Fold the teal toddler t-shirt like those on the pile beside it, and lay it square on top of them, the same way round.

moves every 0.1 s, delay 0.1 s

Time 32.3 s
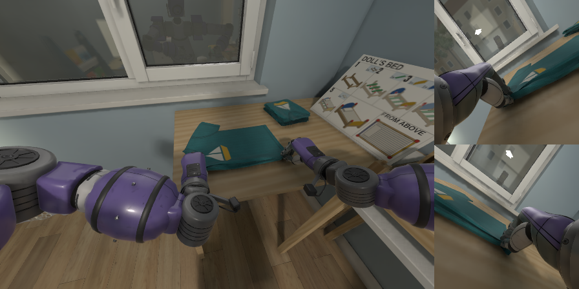C543 R562591337488582556484443580000t515538624i522549625m503547625r488547622e624530250 L485591322489582556517557420000t516465625i522451625m508449626r488453622e423544278 E488542

R501503495 L501503495
R501503495 L501503495
R501503494 L501502494
R501503494 L501502494
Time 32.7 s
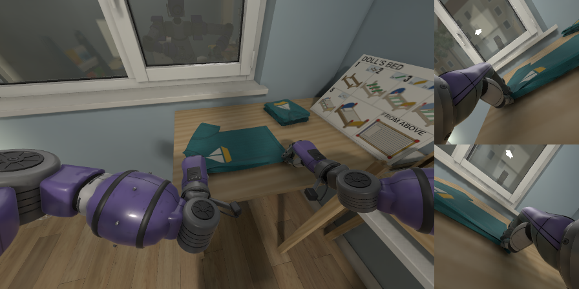C543 R563591335489582556484442580000t515538624i522549625m503547625r488547622e625530249 L486591320489582556517557420000t516465625i522451625m508449626r488453622e423545278 E488542

hold
hold
hold
R501500500t504535482 L499499500500501501500i496523488
R501499500t503526488i498485493m502496496r499505500 L499498500t503470487i497515493m497508495r499496500
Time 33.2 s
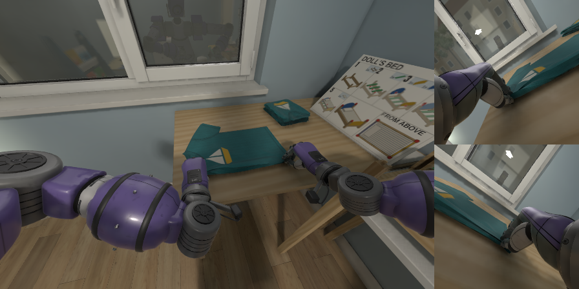C543 R563592334489582557484442580000t515538624i522549625m503547625r488547622e625530248 L486592319489582556517557420000t516465625i522451625m508449626r488453622e423546278 E488542

R500499500t501506497i499503499m501510500r500510500 L500497500t500491496i499497499m497495498r499487501
R500498500t500489500i500517500m500518500r499519500 Lt499509500i499484501m497484499r500482501
R500497499t501486501i502518500m500515500r500514500 L500498499t499513500i497482500m498484499r500483500
Rt500483501i501517499m500514500r501508499 L500498499t500515501i498483499m498486500r501490499
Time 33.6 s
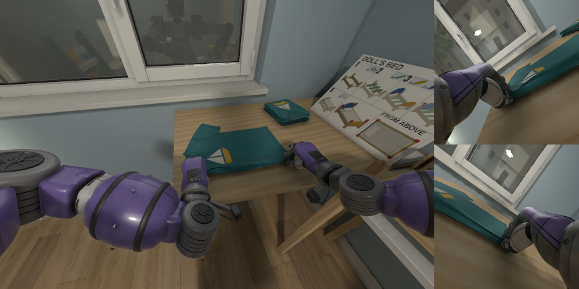C543 R563591334489582556484443580010t515535623i521559625m504560625r487561622e625529247 L486591319489582556515557420011t515466624i522441626m505439625r487438623e423545278 E488542

R500498499t500493501i500507500m500507500r501506500 L500498499t500507500i499493499m499495500r500495499
R500498499i500501500 L501498499t500501500m500499500
R500498498 L501498498i500501500r500499500
R500498498t500499500 L501498497
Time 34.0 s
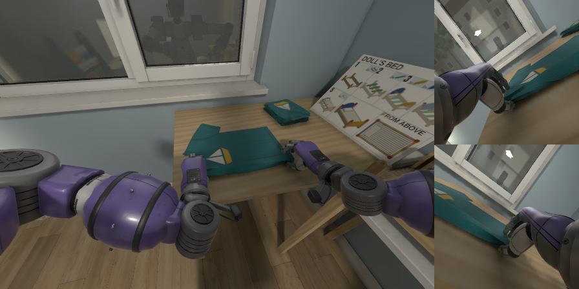C543 R563590334489582556484443580030t515524625i521569625m504569625r488569622e625529247 L486590319489582556515557420030t515476624i521430625m504431625r487431622e423545278 E488542

R501499497 L500498497
R501499496t500501500 L501498496
R502498494499500500500t500501500 L501498494e502497502
R502497492499500499500 L502498492499500500500
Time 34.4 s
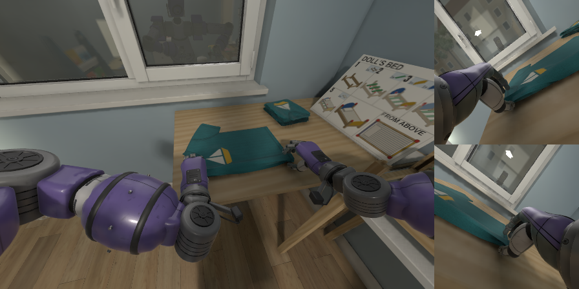C543 R563589332489582556484443580030t515524625i521569625m504569625r488569622e626528245 L486589317489582556515557420030t515475625i521431625m504431625r487431622e423545278 E488542

R502496491498500499500 L502496491498500499500
R502495491497500499500 L502495491496500499500
R502493491496500499500 L501493491496500499500
R501491492495500499500 L501491492495500499500
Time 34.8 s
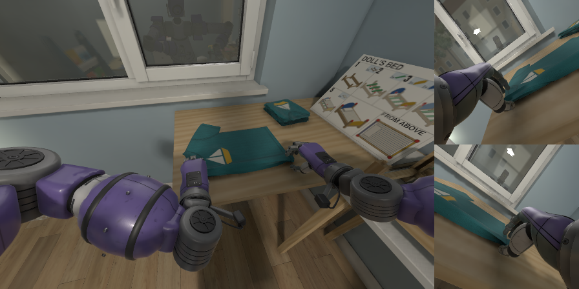C543 R564588328490584553483446582030t515525625i521569625m504569625r488569622e627526241 L487587313490584553516554417029t515475625i521431625m504431625r487431622e423544279 E488542

R501488495494500499500 L501487495494500499500
R500484499493500499500 L501484499493500499500
R499481503492500499500 L499482503492500499500e494486500
R499479507491500498500 L498480507491500498500e493484499
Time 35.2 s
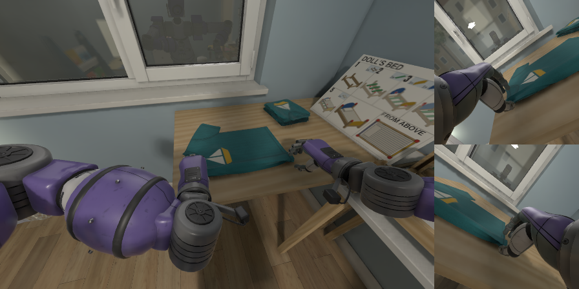C543 R564582326491589545483454587030t515525625i521569625m504569625r488569622e627523238 L487582311491589546517546413029t515475625i521431625m504431625r487431622e421541279 E488542

R498481510491500498500 L498481510491500498500e492484499
R497484511491500498500 L498484511491500498500
R498491507494500499500 L498490508
hold
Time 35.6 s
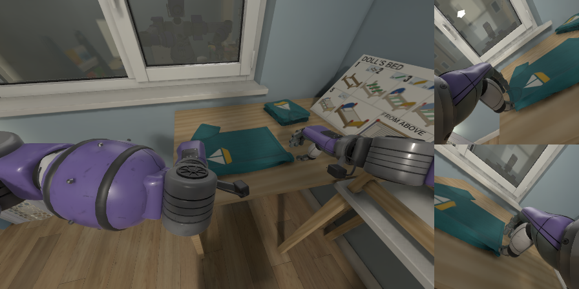C543 R564575330494594534482465592030t515525625i521569625m504569625r488569622e626523241 L487575315493594534518535408029t515475625i521431625m504431625r487431622e419535278 E488542

R500500500
hold
R500500501t500497500i500503500m500502500r500503500 L500500501t500503500i500497500m500497500r500497500
R499498507498500500500t500491500i500508500m500508500r500509500 L499498507498500499500t500509500i500492500m500491500r500491500
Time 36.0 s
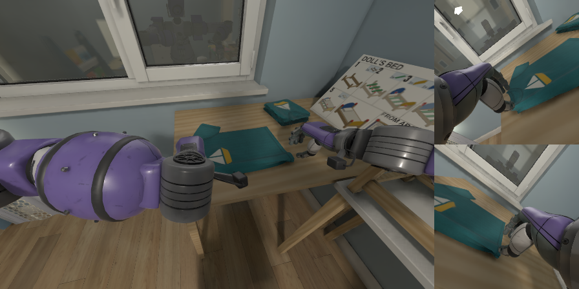C543 R564575330494594533482466592030t515524625i521569625m504570625r488570622e626523242 L486575315493594534518534408030t515476625i521430625m504430625r487430622e418535278 E488542

R497495513496500499500t500490500i500510500m500510500r500510500 L498495513496500499500t500510500i500491500m500490500r500490500
R496494519495500499500 L497494519494500499500
R495494523494500499500 L496494523493500499500
R495494526493500499500 L496495525493500498500e497491499
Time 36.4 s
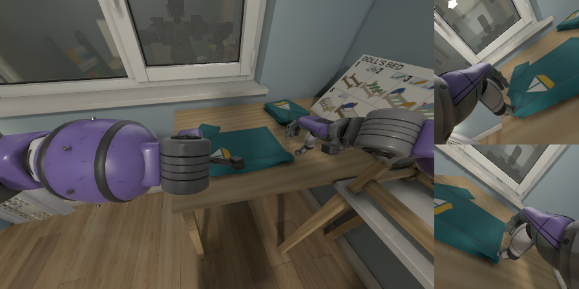C543 R562573337495596527481473594050t515515625i521579625m504579625r488579622e625526250 L485573322495596526518527405049t515485625i521421625m504421625r487420622e417534278 E488542

R494495528493500499500 L495495527494500498500
R494497528493500498500 L495497528494500498500
R493499529493500498500e486505532 L494499529493500499500
R493501530494500499500 L494502529493500499500
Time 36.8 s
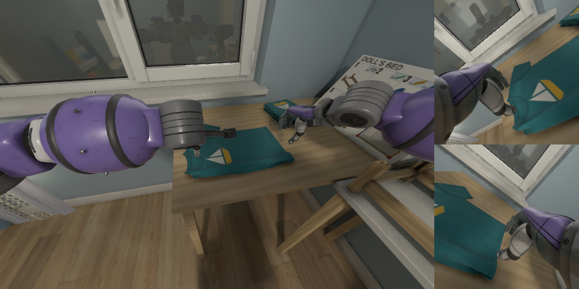C543 R560572348496599516481484597050t515515625i521579625m504580625r488580622e619530263 L484572333497599516519517403050t515486625i521421625m504420625r487420622e417531278 E488542

R493503531494500499500 L494504530494500498500
R494508529494500498500 L495507529494500498500
R494509529495500499500 L495508528495500499500
R495510527496501499500 L495510526496500499500e509500505
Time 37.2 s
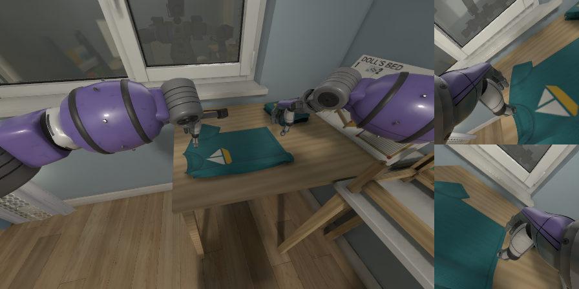C543 R557575360498600507480493598050t515515625i521579625m504580625r488580622e612532275 L481574345499600507519507402050t515486625i521421625m504420625r487420622e421532279 E488542

R495510524497501499500e482502522 L496511523496500499500
R496510521497500499500 L496510521497500499500
R497509517498500499500 L497509517498500499500
R498507510 L498506509499500500500
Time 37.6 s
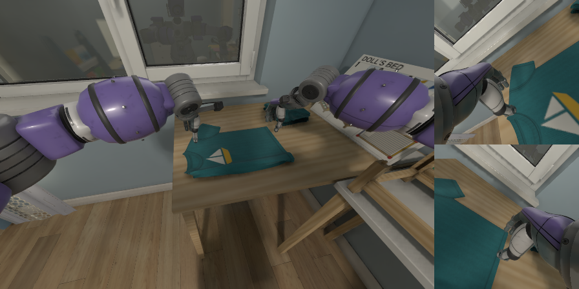C543 R555578369499600502481498598050t515515625i521579625m504580625r488580622e605533283 L480578353500600502519502402050t515486625i521421625m504420625r487420622e425532281 E488542

hold
hold
L500500500
hold
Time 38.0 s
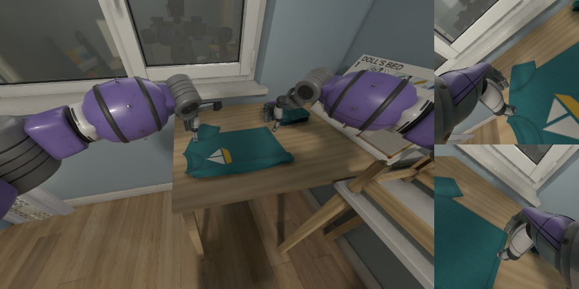C543 R555579370500600502481498598050t515515625i521579625m504580625r488580622e604533284 L480579354500600502519502402050t515486625i521421625m504420625r487420622e425533281 E488542

R499500500 L499501499 B501500499
R497500500500499500500 L497500498500499500500 B501501497
R495500500 L495500497 B502502494
R493500500500498500500 L494500495500498500500 B503503491
R491499500500498500500 L493500494500498500500 B505504489
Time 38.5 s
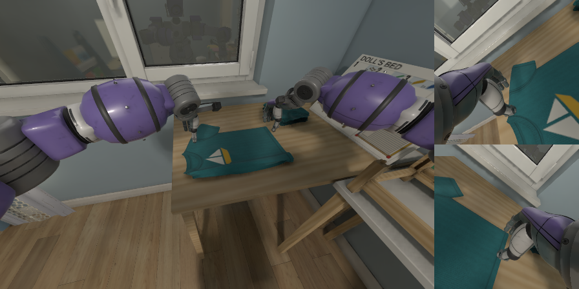C543 R554579370500600502480498598050t515515625i521579625m504580625r488580622e603533284 L478579353500600502520502402050t515486625i521421625m504420625r487420622e423533281 E488542

R489500500500497500500 L491500493500497500500 B506504487
R488500500500497500500 L490500492500497500500 B506505485
R486500499500496500500 L489500491500496500500 B507506483
R485500499500496500500 L488500489500496500500 B508506481
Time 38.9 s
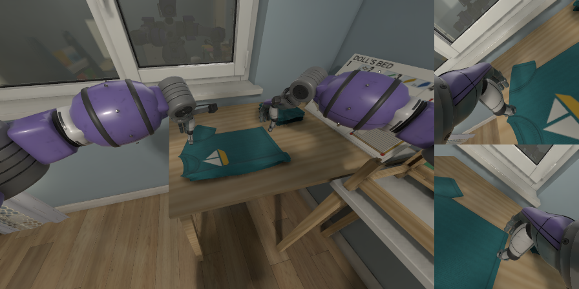C543 R549579370499600502476498597050t515515625i521579625m504580625r488580622e602534286 L475579350500600502525502403050t515486625i521421625m504420625r487420622e419533280 E488542

R483500499500496500500 L486500489500496500500 B508506480
R483501499500496500500 L486500488499496500500 B509507478
R482500498500496500500 L486500487499496500500 B509508477
R481499498500495500500 L485500485500495500500e485497491 B510508476
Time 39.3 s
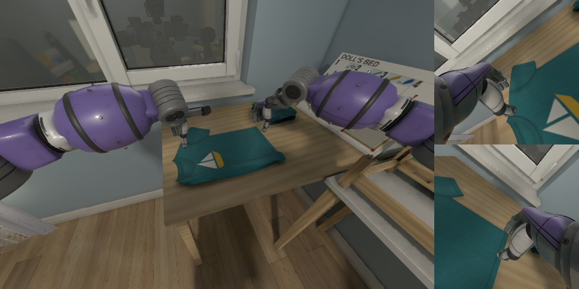C543 R542579369499600502470498595050t515515625i521579625m504580625r488580622e599534288 L469579345500600502530502405050t515486625i521421625m504420625r487420622e414534277 E488542

R480500498500495500500 L485501485500495500500 B510508476
R481500497500495500500 L486500485500495500500 B511508476
R481500496500495500500 L487500485499495500500 B510508476
R481500496500495501500 L486500484499495500500 B510508475
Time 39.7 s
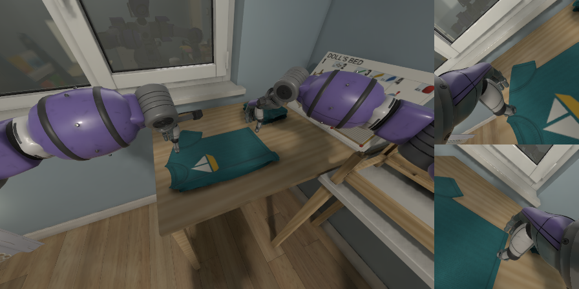C543 R534579368500600502463498593050t515515625i521579625m504580625r488580622e596535290 L463579339500600502537502407050t515486625i521421625m504420625r487420622e409533273 E488542

R482500496500495501500e493499505 L486500484500495500500 B510508475
R482500496500495500500e492498506 L487500484500495500500 B510508476
R482500496500495500500e492498506 L488501485499496500500 B509507478
R484501496499496500500 L489501486499496500500 B509507479
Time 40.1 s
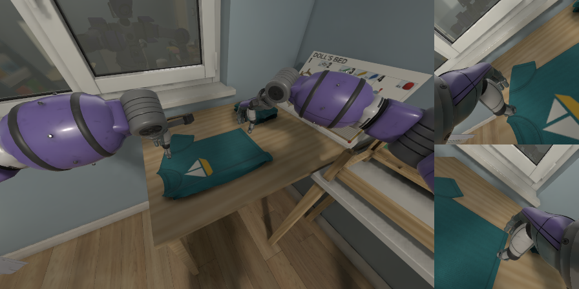C543 R527579367499600502457498590050t515515625i521579625m504580625r488580622e593535293 L457579332500600502544502410050t515486625i521421625m504420625r487420622e404534269 E488542

R485500496500496500500 L491499486500496500500 B509507480
R487500496500497500500 L491500487500496500500 B508506481
R487500496500497500500 L491500489500497500500 B507505483
R490500496500497500500 L493500490500497500500 B506505485
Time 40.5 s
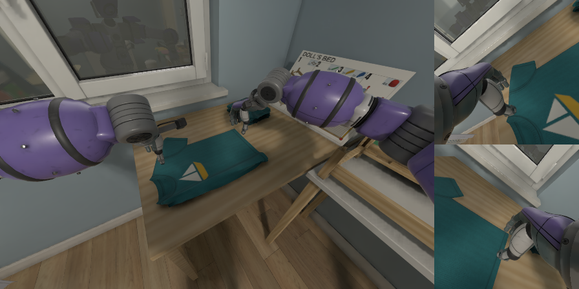C543 R521579365499600502452498588050t515515625i521579625m504580625r488580622e591535294 L454579327500600502548502412050t515486625i521421625m504420625r487420622e400534265 E488542

R491500497500497500500 L495500491500498500500 B505504488
R492500497500498500500 L495500493499498500500 B504503490
R494500498 L496500494 B503503492
R497500499500499500500 L498500496500499500500 B502502494
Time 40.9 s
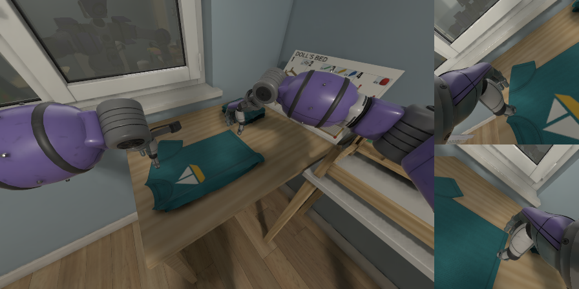C543 R517579364499600502449498586050t515515625i521579625m504580625r488580622e589535295 L451579323500600501551501414050t515486625i521421625m504420625r487420622e398534263 E488542

R498500499 L499500498500499500500
hold
hold
R500500500
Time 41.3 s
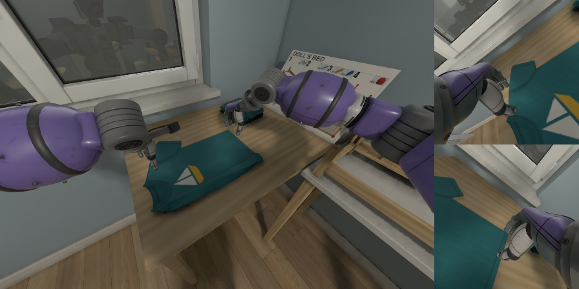C543 R516579363499600502448498586050t515515625i521579625m504580625r488580622e588535295 L451579322500600501552501415050t515486625i521421625m504420625r487420622e398534263 E488542

L499500500
hold
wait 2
R500503500 L500503500
R500506500 L500506500
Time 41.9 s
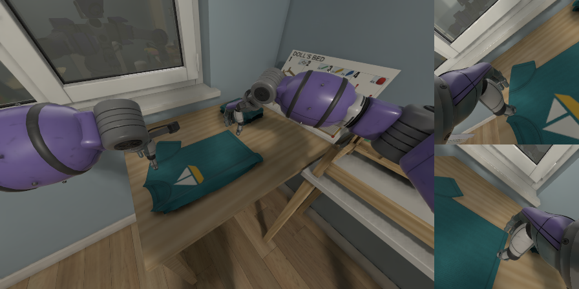C543 R516579363499600502448498586050t515515625i521579625m504580625r488580622e588536295 L451579323500600501552501414050t515486625i521421625m504420625r487420622e398534263 E488542

R500509501 L500509501
R500510501 L500510501
R500511501 L500511501
R500512501 L500512501
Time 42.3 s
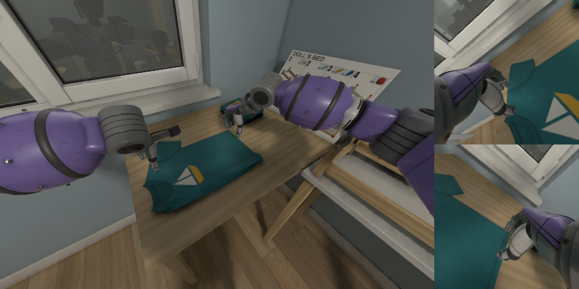C543 R516583364499600502448498586050t515515625i521579625m504580625r488580622e588537295 L451583323500600501552501414050t515486625i521421625m504420625r487420622e398537262 E488542

R500512501 L500512501
R500512500 L500512501501500501500
R500511500 L500512501
R500511501 L500511501
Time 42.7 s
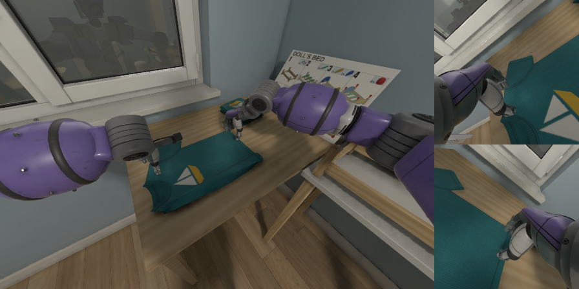C543 R516588364499600502448498586050t515515625i521579625m504580625r488580622e588540295 L451588323499600502552502414050t515486625i521421625m504420625r487420622e399539262 E488542

R500509501 L500509500
R500507501 L500507500
R501504500 L500504500
hold
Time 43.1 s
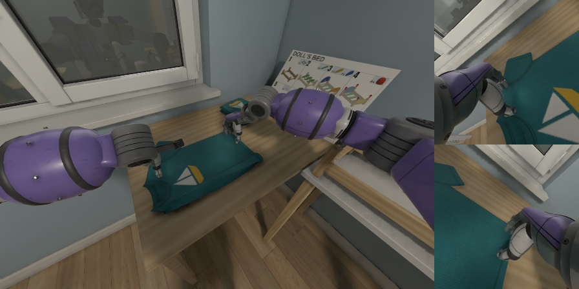C543 R516591364499600502448498586050t515515625i521579625m504580625r488580622e587541295 L450591323499600502552502415050t515486625i521421625m504420625r487420622e399541262 E488542

hold
hold
R500501500 L500501501
R500502500 L500502501
R500503500 L501503500
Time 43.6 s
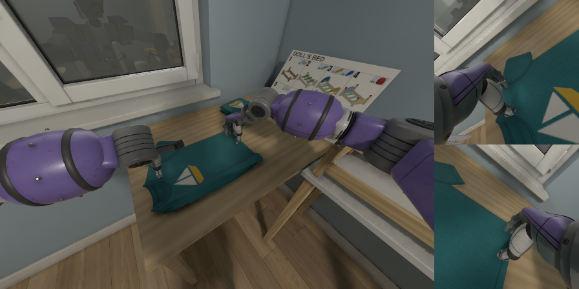C543 R516592364499600502448498586050t515515625i521579625m504580625r488580622e588541295 L450592324499600502552502414050t515486625i521421625m504420625r487420622e399541262 E488542

R500504500 L500503500
R499504500 L500504500
R499504500 L500504500
R500504500 L500503500
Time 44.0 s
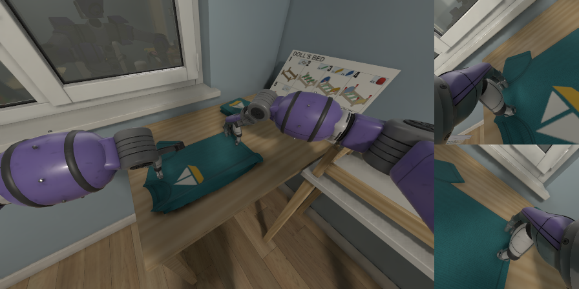C543 R516593364499600502448498586051t515514624i521579625m504580625r488580622e587542295 L451593324499600502552502414050t515486624i521421625m504420625r487420622e399542262 E488542

L500504500
R500504500
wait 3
Rt500506500i500495500m500495500r500495500 L499503500t501494500i500505500m500505500r500505500
hold
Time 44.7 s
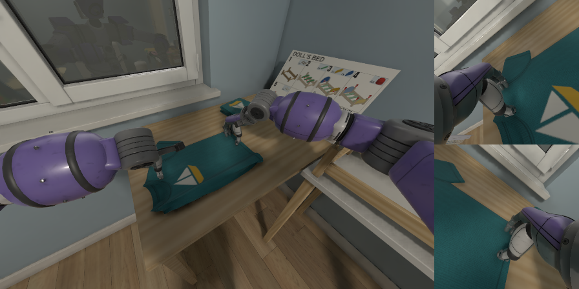C543 R516593364499600501448498586049t515514624i521578625m504579625r488579622e587542295 L451593324499600502552502414048t515485624i521422625m504421625r487421622e399542262 E488542

Ri500495500r500495500 Lm500505500r500505500
Rt500505500i500495500m500495500r500495500 Lt500495500i500504500m500505500r500505500
Rt500505500i500495500r500494500 Li500504500m500505500r500505500
Ri500495500m500495500r500495500 Lt500495500i500504500m500505500r500505500
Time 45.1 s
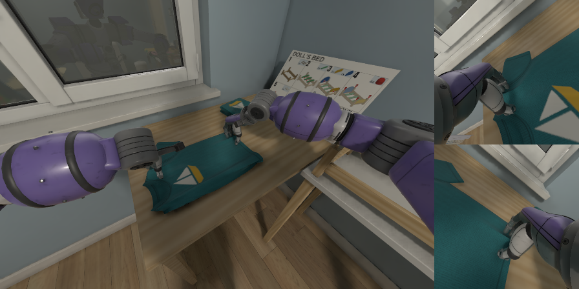C543 R516593364499600501448498586040t514517625i521572625m504572625r488571622e587542295 L451593324499600502552502414039t515482625i521428625m504428625r487428622e399542262 E488542

Rt501506500i500495500m500495500r500494500 Lt500495500i500504500m500505500r500505500
Ri500495500m500495500r500494500 Lt500495500i500504500m500505500r500505500
Rt501506500i500495500m500495500r500494500 Lt500494500i500504500m500505500r500505500
Rt500507500i500495500m500495500r500494500 L499504501t500494500i501504500m500505500r500505500
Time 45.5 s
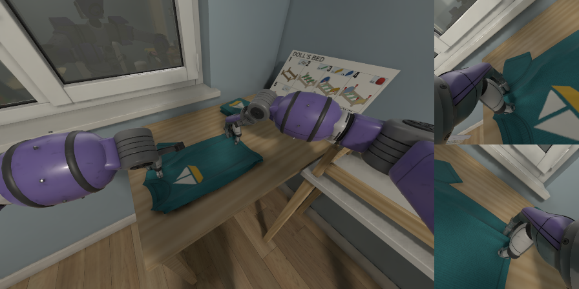C543 R516593364499600501448498586031t515520625i521566625m504566625r488564622e587542295 L451593324499600502552502414030t515479625i520433625m504434625r487434622e399542262 E488542

R500504501t500507500i500495500m500495500r500494500 Lt500493500i501504500m500505500r500505500
Rt500508499i500495500m500495500r500494500 Lt500493499i500504500m500505500r500505500
Rt500508499i500494500m500495500r500494500 L499503500t501492499i500504500m500505500r500506500
Rt500507500i500494500m500495500r500494500 Lt501493500i500504500m500505500r500506500
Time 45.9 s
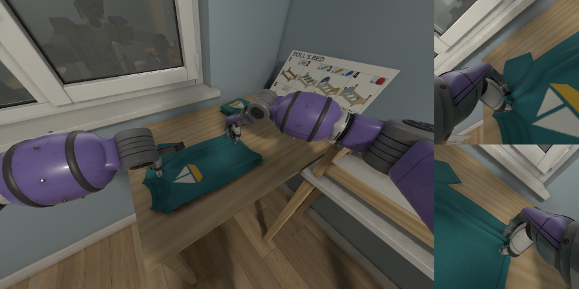C543 R516593365499600502448498586019t515526624i521560626m504560625r488557622e587542295 L451593324499600502552502414019t514473624i521438625m504440625r487441622e399542262 E488542

R500503500t500506500i500494500m500495500r500494500 Li500504500m500505500r500506500
Rt500506500i500494500m500495500r500494499 L500504500t500495500i500504500m500505500r500506500
R500504500t501507499i500493499m500495500r500494499 Lt500493500i500504501m500506500r500506500
Rt500507500i500493499m500495500 L499504501i500504500m500506499r500506500
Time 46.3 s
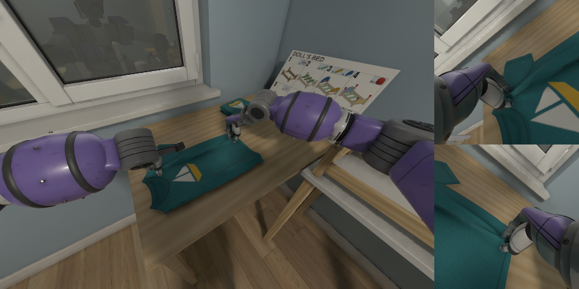C543 R516593364499600502448498586007t515532625i521553626m504554625r488549621e587542295 L451593324499600502552502414009t514468625i521443626m504446626r487448622e399542262 E488542

Rt500507500i500494499m500495500 Lt501493500i500506500m500506500r500505499
Rt500502500m500494500 L499503500t501492499i500506499m500506499
R500505501t501510497i499495498m501497499 Lt500497499i500506499m500504500
Rt503525491i498486494m501494496 Li500506499
